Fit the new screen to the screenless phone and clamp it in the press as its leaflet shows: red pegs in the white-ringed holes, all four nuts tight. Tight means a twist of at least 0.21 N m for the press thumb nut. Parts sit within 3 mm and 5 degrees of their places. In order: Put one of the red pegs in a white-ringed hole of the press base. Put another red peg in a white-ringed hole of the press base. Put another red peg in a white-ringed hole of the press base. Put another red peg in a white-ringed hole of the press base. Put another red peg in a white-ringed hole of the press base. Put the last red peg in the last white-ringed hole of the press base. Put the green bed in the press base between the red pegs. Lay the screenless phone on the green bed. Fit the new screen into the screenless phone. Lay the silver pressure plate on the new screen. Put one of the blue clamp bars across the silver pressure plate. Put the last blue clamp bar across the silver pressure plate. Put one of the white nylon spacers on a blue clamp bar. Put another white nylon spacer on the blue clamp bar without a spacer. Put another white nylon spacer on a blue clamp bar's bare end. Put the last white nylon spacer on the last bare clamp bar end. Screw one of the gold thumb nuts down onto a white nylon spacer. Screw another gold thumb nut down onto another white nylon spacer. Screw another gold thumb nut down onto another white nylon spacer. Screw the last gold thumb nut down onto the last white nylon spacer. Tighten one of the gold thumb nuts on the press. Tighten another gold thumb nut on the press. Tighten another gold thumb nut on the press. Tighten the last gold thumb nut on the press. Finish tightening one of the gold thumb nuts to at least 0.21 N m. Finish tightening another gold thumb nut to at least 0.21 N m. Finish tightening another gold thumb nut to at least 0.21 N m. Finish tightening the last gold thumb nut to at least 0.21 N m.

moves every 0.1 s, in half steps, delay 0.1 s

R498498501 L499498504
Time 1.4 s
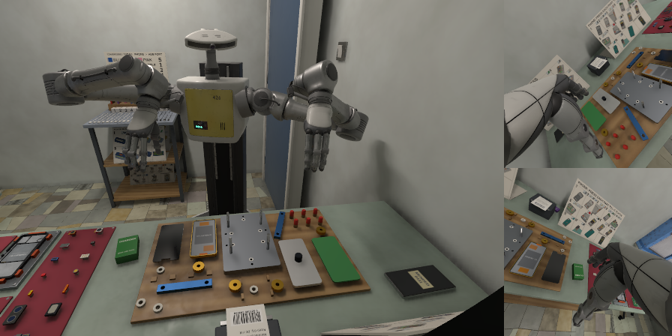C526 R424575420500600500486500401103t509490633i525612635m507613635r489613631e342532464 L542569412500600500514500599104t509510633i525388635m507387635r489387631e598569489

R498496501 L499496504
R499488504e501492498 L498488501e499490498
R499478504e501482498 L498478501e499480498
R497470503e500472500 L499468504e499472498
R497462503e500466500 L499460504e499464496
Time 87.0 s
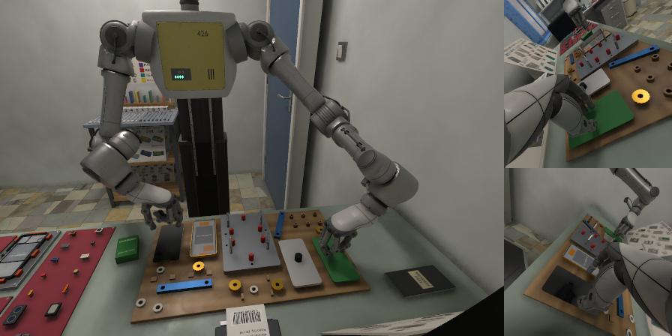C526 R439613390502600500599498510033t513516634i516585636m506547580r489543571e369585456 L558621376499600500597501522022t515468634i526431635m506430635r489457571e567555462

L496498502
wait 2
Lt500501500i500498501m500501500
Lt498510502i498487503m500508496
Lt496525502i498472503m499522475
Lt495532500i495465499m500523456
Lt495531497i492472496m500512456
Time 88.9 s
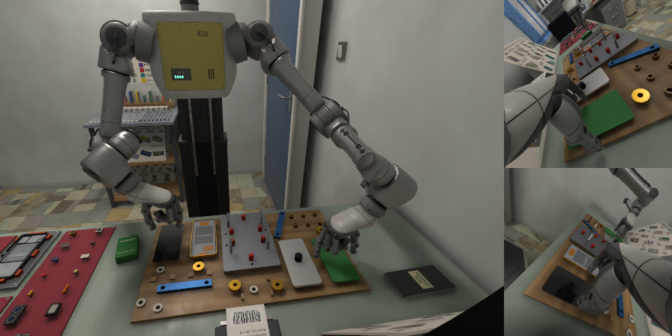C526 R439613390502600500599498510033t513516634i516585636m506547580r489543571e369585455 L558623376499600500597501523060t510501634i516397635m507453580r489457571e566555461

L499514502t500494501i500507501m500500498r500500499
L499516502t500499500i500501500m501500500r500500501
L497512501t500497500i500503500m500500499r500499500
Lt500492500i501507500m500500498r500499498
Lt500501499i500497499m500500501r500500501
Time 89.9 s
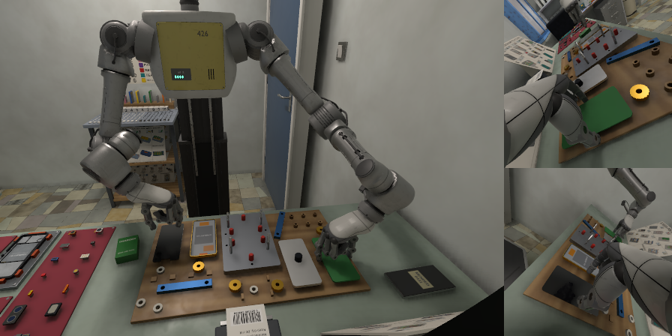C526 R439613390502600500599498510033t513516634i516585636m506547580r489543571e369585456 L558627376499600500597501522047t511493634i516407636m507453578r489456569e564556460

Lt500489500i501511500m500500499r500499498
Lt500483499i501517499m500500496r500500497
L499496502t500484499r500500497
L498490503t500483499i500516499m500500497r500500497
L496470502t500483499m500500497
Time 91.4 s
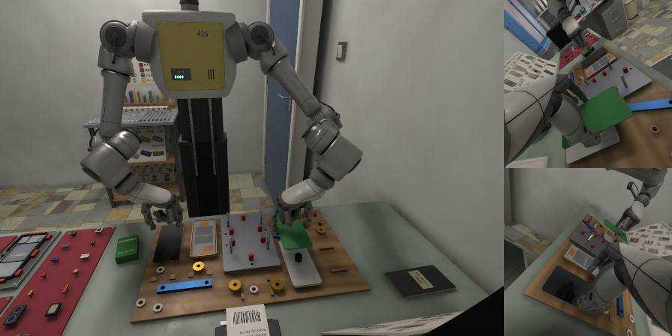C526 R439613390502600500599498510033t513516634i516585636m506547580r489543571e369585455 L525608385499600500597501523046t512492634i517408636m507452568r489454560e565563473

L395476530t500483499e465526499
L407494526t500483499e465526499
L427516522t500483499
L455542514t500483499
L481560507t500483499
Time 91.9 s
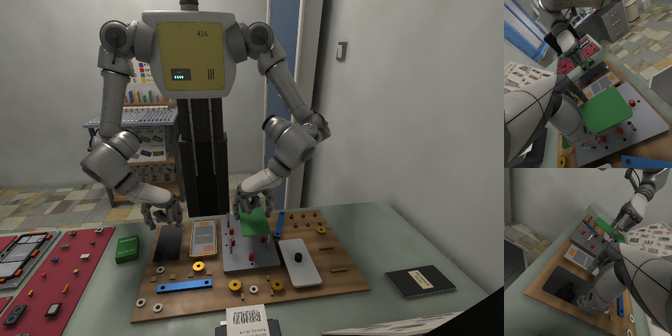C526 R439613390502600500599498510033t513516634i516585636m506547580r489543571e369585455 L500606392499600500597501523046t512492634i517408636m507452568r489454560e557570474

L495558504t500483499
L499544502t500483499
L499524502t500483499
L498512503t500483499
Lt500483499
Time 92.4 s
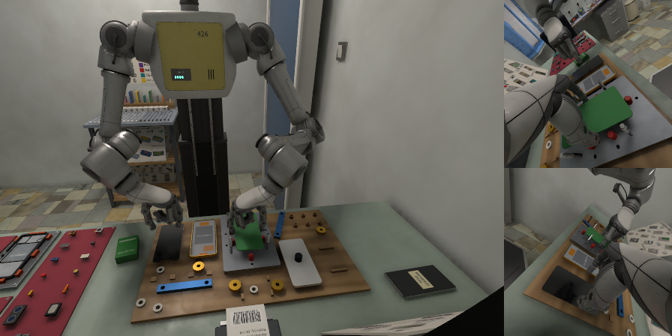C526 R439613390502600500599498510033t513516634i516585636m506547580r489543571e369585455 L497618393499600500597501523046t512492634i517408636m507452568r489454560e553574477

Lt500483499
Lt501483499
Lt501483499
Lt501483499
Lt501483499
Lt501483499
Lt501483499
Lt501483499
Lt501483499
L500498500t501483499
Lt501483499
Lt501483499
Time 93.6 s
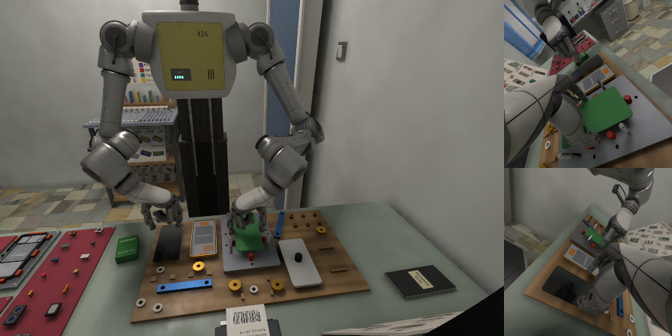C526 R439613390502600500599498510033t513516634i516585636m506547580r489543571e369585455 L497619393499600500597501523046t512492634i517408636m507452568r489454560e553574477

L501498503t501483499
Lt501483499
Lt501483499
Lt501483499
L497500501t501483499
L497504501t501483499
L499508502t501483499
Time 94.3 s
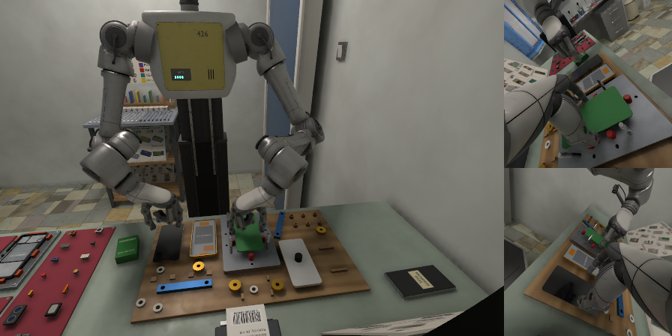C526 R439613390502600500599498510033t513516634i516585636m506547580r489543571e369585455 L497619393499600500597501523046t512492634i517408636m507452568r489454560e553574477

L499510502t501483499
L499512502t501483499
L499510502t501483499
L499508502t501483499
Lt501483499
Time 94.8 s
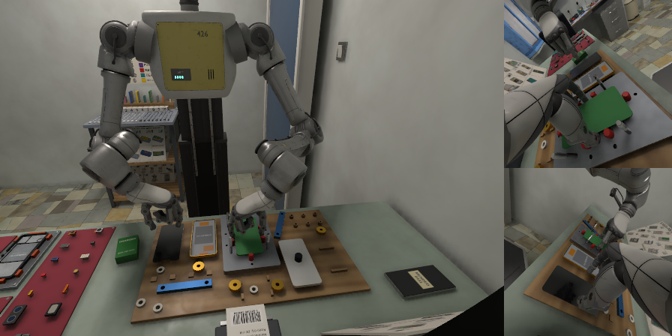C526 R439613390502600500599498510033t513516634i516585636m506547580r489543571e369585455 L497623393499600500597501522046t512492634i517408636m507452568r489454560e552574477

Lt501483499
Lt501483499
Lt501483499
Lt501483499
Lt500492500i500508500
Lt500501500i500501500
Li500499500
hold
Lt500500501i500499500
Lt500501500i500499500
Lt499503500i500497500
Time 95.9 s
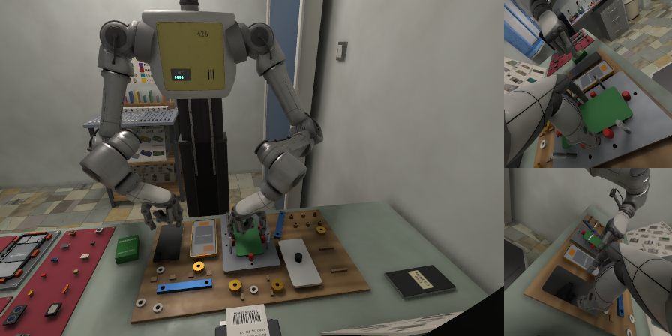C526 R439613390502600500599498510033t513516634i516585636m506547580r489543571e369585455 L497623393499600500597501523050t511495634i517406636m507452568r489454560e552574477

Lt500502499i500496500m500501503r500501503
Li500496500m500501506r500501506
Lt500501500m500500506r500501506
R508500503 Lt500501500m500500507r500501506
R525502506 Lm500500506r500501505
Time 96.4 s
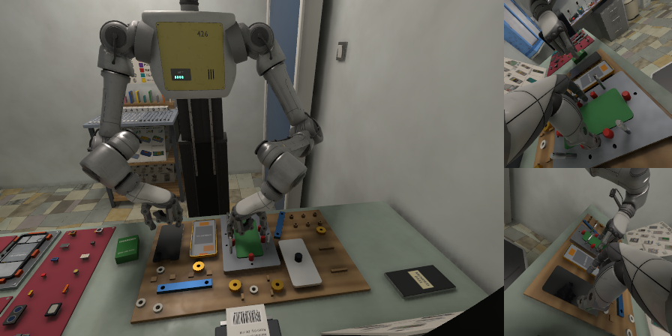C526 R439613390502600500599498510033t513516634i516585636m506547580r489543571e369585455 L497623393499600500597501523054t511497634i517401636m507453573r489455565e552574477

R547506508 L501490503m500500505r500501504
R569512511t500501500e535500487 L501474503m500500503
R584514513e533496478 L513464494500494500500
R588514514e525492471 L535466479499486502500
R575512512e518490471 L558478466499478502500
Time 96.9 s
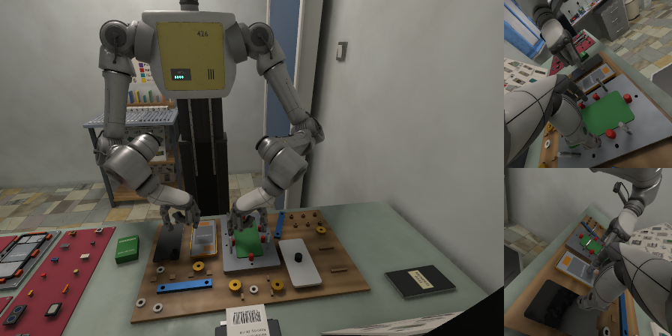C526 R453616392502600501599498510033t513517634i516585636m506547580r489543571e376585453 L498619392499600500597501524054t511497634i517401636m507453580r489456571e553573477

R551508509e511490476 L572490458500474500500
R529504507e502492482 L578498455500470500500
R512500503 L579502453500470500500
R503498502 L579502453498470499500
L578500455498470499500e501494487
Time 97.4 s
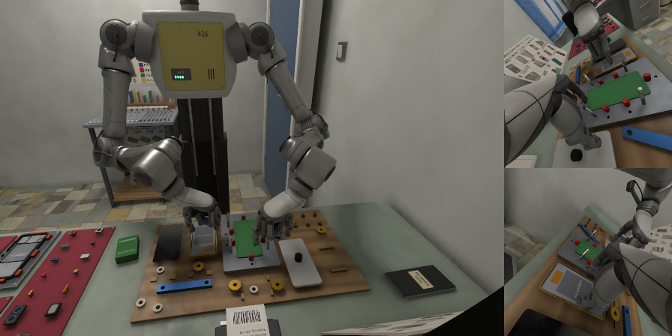C526 R466618394502600500599498510032t513517634i516585636m506547580r489543571e379583447 L517617381498600500588502547054t511497634i517401636m507453580r489456571e557570476

L564500463498476499500
L544500476498484499500
L526498486498490499500
L512498493498494499500
hold
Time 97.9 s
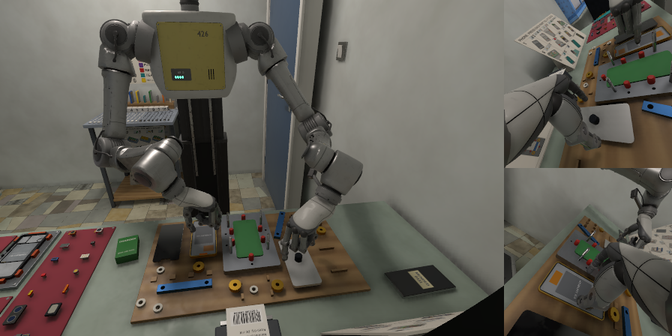C526 R466618394502600500599498510032t513517634i516585636m506547580r489543571e379583447 L533617372497600499578503562054t511497634i517401636m507453580r489456571e558569473

L499498502
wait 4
Lt500501500i500499500m500500501
Lt499503500i502495500m499499512
Lt499508500i505492500m498490533
Lt498510499i507490499m499460549
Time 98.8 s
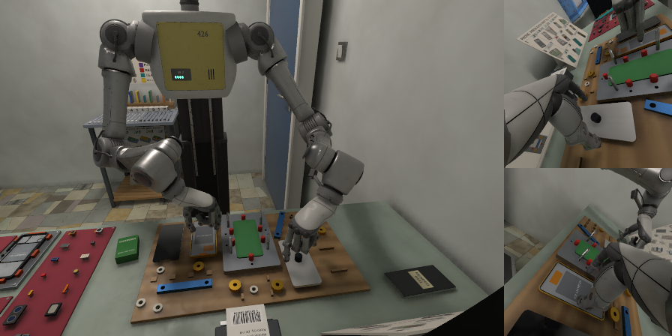C526 R466618394502600500599498510032t513517634i516585636m506547580r489543571e379583447 L533617372498600498578503563056t511498634i517399636m507453583r489456571e558569473

Lt499509499i507494500m500444541
Li504495499m502452520
Lm502473503
Lm501486500
hold
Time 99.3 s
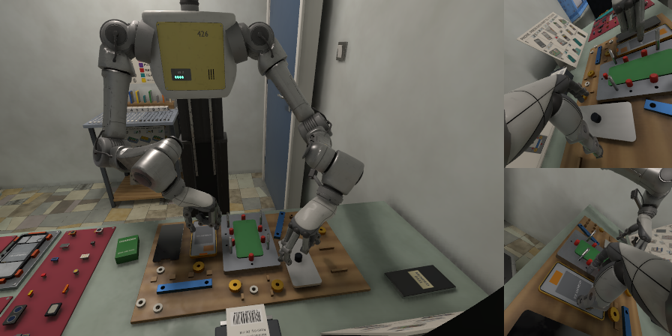C526 R466618394502600500599498510032t513517634i516585636m506547580r489543571e379583447 L533617372498600498578503563102t509510633i525388635m507395635r489456571e558569473

R499500502 Lt501496501i500504501m500504501
R499508502 Lt501492501i500507501m500511500
R499518502 Lt502490501i500510501m500511500
R498520503 Lt502490500i500510500m500509500
R498518503 Lt502490500i500510500m500509500
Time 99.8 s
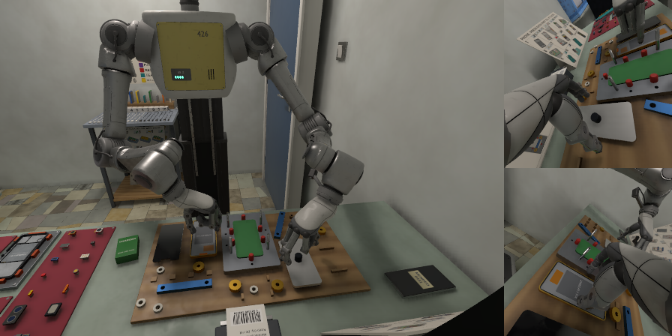C526 R466620394502600500599498510032t513517634i516585636m506547580r489543571e379583448 L533617372498600498578503563090t510502634i525395636m507398636r489456571e558569473

R499512502 Lt502490500i500509500m500511500
R497508501 Lt502490500i500510500m500511500
R494504501500502500500 Lt502490500i500510500m500511500
Ri500499500 Lt502490500i500510500m500511500
R492502502 Lt502490500i500510500m500511500
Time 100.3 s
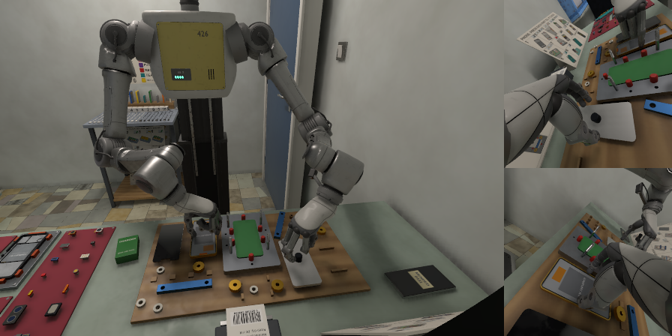C526 R466623394502600500599498510032t513517634i516585636m506547580r489543571e379583449 L533617372498600498578503563058t512487634i525411636m507414636r489456571e558569473

R490502501t500499500 Lt502491500i500510499m500506499
R487502501 Lt501491500i500506499m500506499
Lt500497500i500506500m500503500
R494496501t500497500 Lt500497500
R497490501t499495500i499501500 Li500501500m500501500
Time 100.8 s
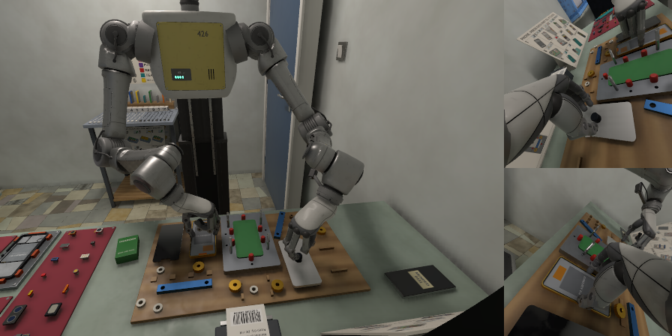C526 R465623394502600500600498510031t513519634i516585636m506547580r489543571e378583449 L533617372498600498578503563033t515474634i525424635m507426635r489456571e558569473

R497490501t499491500i500505500 Lt501492499i500503499m500504499r500500499
R496492502t499491500i500509500 Lt500499500i500501500m500501500r500500501
R493494503t498491500i500511500 Lt500497500i500503500m500502500r500501500
R493496503t499493500i500509500 Lt500503500i500499500m500498500r500500501
R494498501 Lt500502500
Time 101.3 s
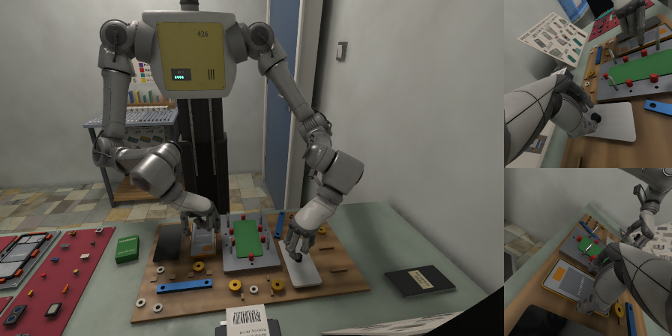C526 R464622394502600500600498509046t512508634i516593636m506547580r489543571e377583449 L533617372498600498578503563026t515470634i525428635m507428635r489456571e558569473

R494498501 Lm500498500
hold
hold
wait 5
R506490502500498500500t500503500i500498500
R512482503t501506500i500494500
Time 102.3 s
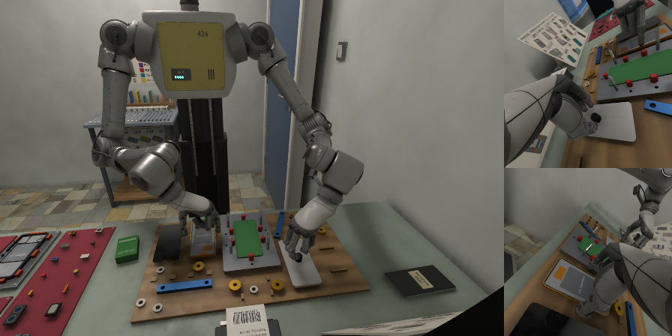C526 R464622394502600500600498509052t511504634i516598636m506547580r489543571e377583449 L533617372498600498578503563029t515472634i525427635m507427635r489456572e558569473

R511486502t501509500i500491500
Rt502510500i500489500
Rt500503500i500497500
Rt501513499i501487499m500500498r500501498
Rt500499500i500499500m500500501r500501500
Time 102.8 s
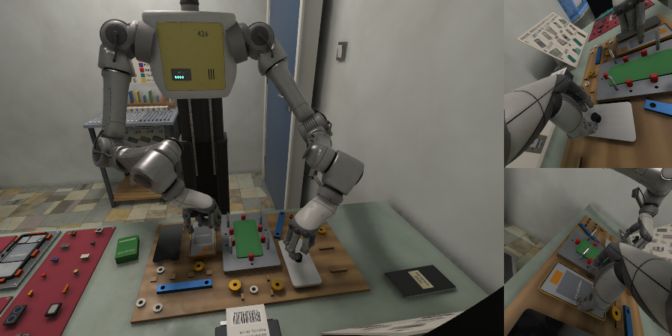C526 R466619394502600500599498510037t513514634i516587636m506547580r489543571e378583447 L533617372498600498578503563029t515472634i525427635m507427635r489456572e558569473

Rt500501500i500499500m500500501
Rt500498500r500500501
hold
R498504503
R498510503
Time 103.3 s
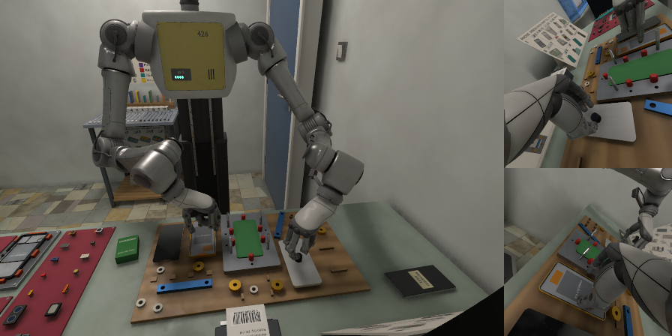C526 R466620394502600500599498510032t513517634i516585636m506547580r489544571e378583447 L533617372498600498578503563029t515472634i525427635m507427635r489456572e558569473

R499514502
R497516501
R499512502
R499508502
R496504502
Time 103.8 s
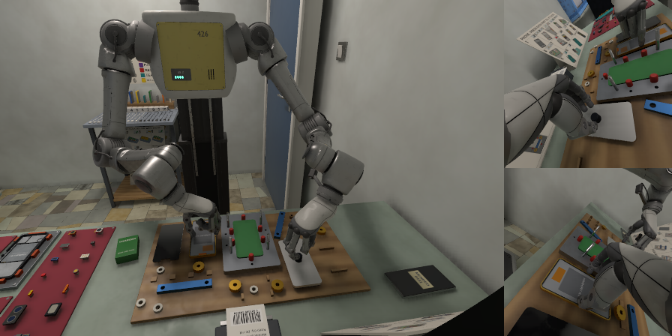C526 R466623394502600501599498510032t513517634i516585636m506547580r489544571e378583448 L533617372498600498578503563029t515472634i525427635m507427635r489456572e558569473

R494502501
R493502500
R490502501t500499501
Ri500499500
R492502502t500497501
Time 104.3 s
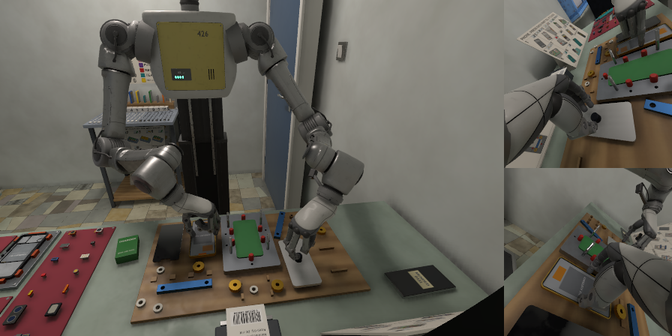C526 R465623394502600500599498510030t513520634i516585636m506547580r489544571e378583448 L533617372498600498578503563029t515472634i525427635m507427635r489456572e558569473

R494496501t499496500
R496490502t499494500i500500499
R499490502t499491500i500504500
R496492502t499490500i500508500
Rt499491499i500511500
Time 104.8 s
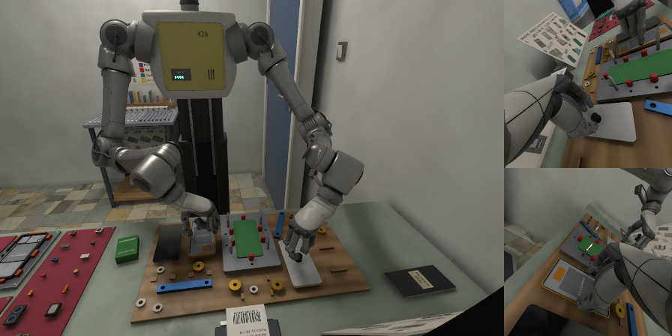C526 R464622394502600500599498510038t512512634i516587635m506547580r489544571e377583448 L533617372498600498578503563029t515472634i525427635m507427635r489456572e558569473

R494496501t499493500i500509500
R494496501i500506500
R494496501t500498500
hold
hold
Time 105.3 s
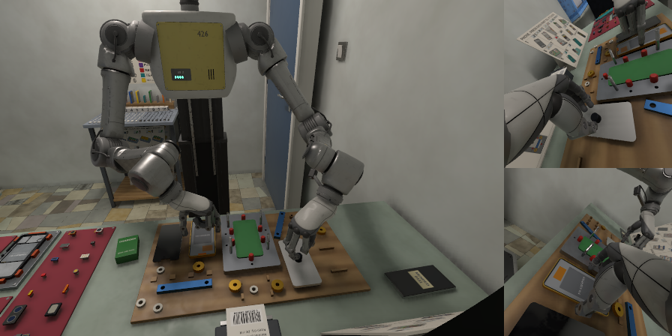C526 R463621394502600500599498510052t511504634i516598635m506547580r489544571e376583448 L533617372498600498578503563029t515472634i525427635m507427635r489456572e558569473

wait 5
R497506501499500502500
R499514502
R499518502
R498516503
R498512503
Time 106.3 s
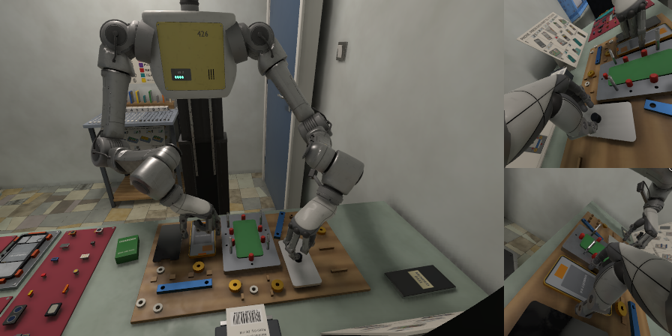C526 R464625394501600500599499510052t511504634i516598635m506547580r489544571e377583448 L533617372498600498578503563029t515472634i525427635m507427635r489456572e558569473

R499508502
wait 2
Rt500502500i500498500
Rt501505500i500495500
Ri500495500
Rt501505500i500499500
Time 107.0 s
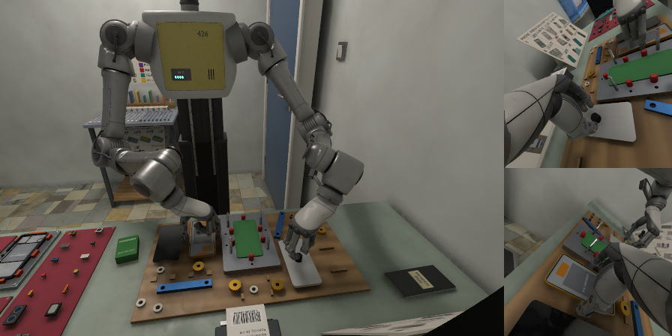C526 R464626394501600500599499510050t511505634i516596635m506547580r489544571e377583449 L533617372498600498578503563029t515472634i525427635m507427635r489456572e558569473

Rt500503500i500497500
Rt500509500i500490500m500500498r500500498
Rt501515500i501483500m500500496r500500497
Rt500518499i501481499r500500497
Rt501519499i502481499m500500497r500500497
Rt501519499m500500497r500500497
R496492502t500519499i501482499m500500497r500500497
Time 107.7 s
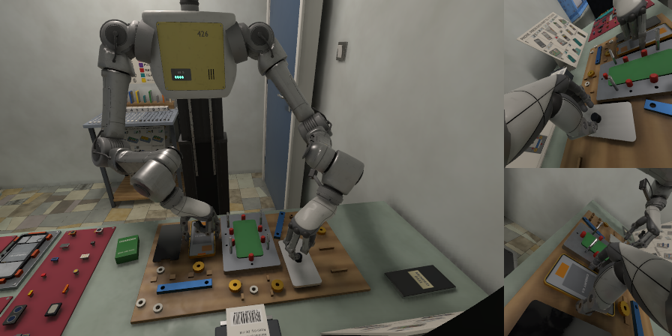C526 R464626394501600500599499510045t512509634i517593635m506547576r489544567e377583449 L533617372498600498578503563029t515472634i525427635m507427635r489456572e558569473

R496476502t501518499m500500497r500500497e504498498
R499456502t501518499m500500497r500501497e504496490
R502432501t501518499m500500497r500501497e503492481
R507418500t501518499m500500497r500501497e507490474
R532424499t500518499m500501497r500501498
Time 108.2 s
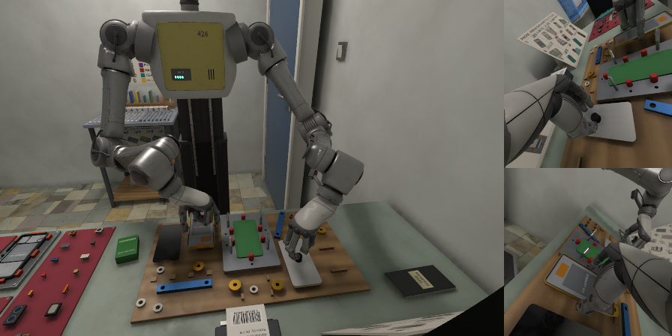C526 R464616394501600500599499510045t512509634i516593635m507547571r489545562e377583448 L533617372498600498578503563029t515472634i525427635m507427635r489456572e558569473

R562440499t500518499r500501498e538478451
R588464499t500518499r500501499e537464431
R601484498t500518499m500501499e534454420
R601500498t500518499e537448419
R594510498t500518499e539448428
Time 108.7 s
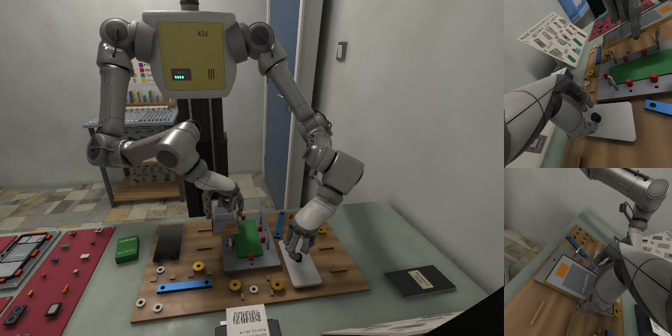C526 R484605393500600500599500510046t512509634i516593635m507548568r489546560e385576433 L533617372498600498578503563029t515472634i525427635m507427635r489456572e558569473

R567532500t500518499e529462454
R535550501t500518499e522488488
R512554500t500518499e513506509
R501546503t500518499e507510512
R498526503t500518499
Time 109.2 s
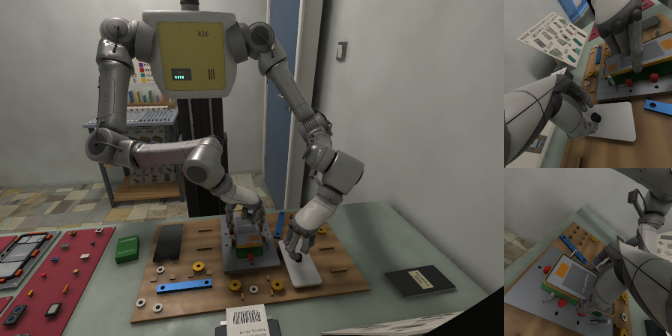C526 R497616393500600501599500510046t512509634i516593635m507549568r489546560e393569424 L533617372498600498578503563029t515472634i525427635m507427635r489456572e558569473

Rt500518499
Rt500518499
Rt500518499
Rt500518499
Rt500518499
Rt500518499
Rt500518499
Rt500518499
Rt500518499
Rt500518499
Rt500518499
Rt500518499
Rt500518499
Rt500518499
R500498500500502500500t500518499
R502500501499502502500t500518499
R499504502t500518499
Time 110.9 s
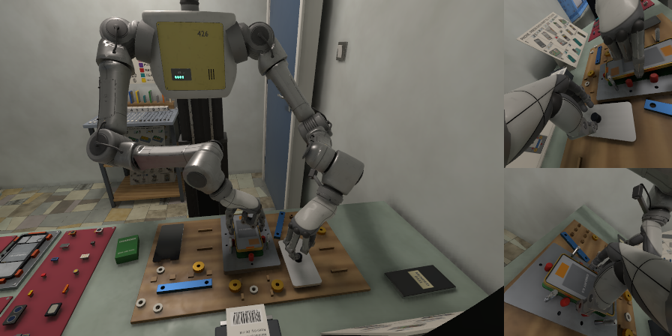C526 R497619393501600500600499510046t512509634i516593635m507549568r489546560e393570425 L533617372498600498578503563029t515472634i525427635m507427635r489456572e558569473

R499510502t500518499
R497514501t500518499
R496514502t500518499
R498512503t500518499
R499506502t500518499
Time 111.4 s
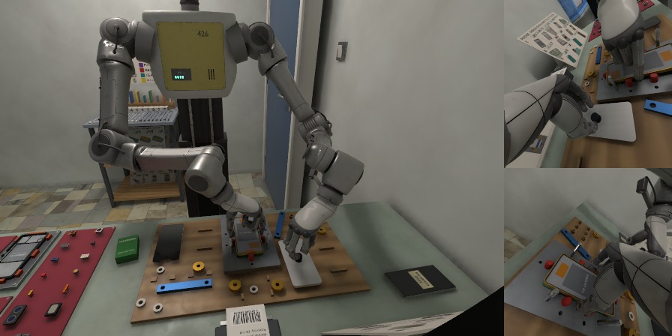C526 R497622392500600500600500509046t512509634i516593635m507549568r489546560e394570426 L533617372498600498578503563029t515472634i525427635m507427635r489456572e558569473

R499502502t500518499
Rt500518499
Rt500518499
Rt500518498
Rt500514499i501486499
Rt500505500i500495500
Rt500499500i500501500
hold
